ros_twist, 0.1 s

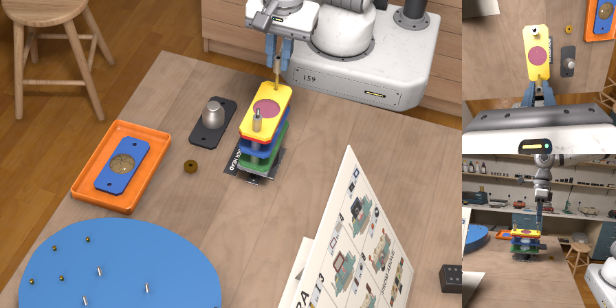R 456 -51 210, 1 1 -100, -3 -100 -1, 15. Camera 1325 142 1011, -61 -19 -76, -32 95 2

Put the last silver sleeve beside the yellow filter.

twist: {linear: {x: 0.000, y: -0.002, z: -0.037}, angular: {x: 0.00, y: 0.00, z: 0.00}}
gripper: {position: 0.000}
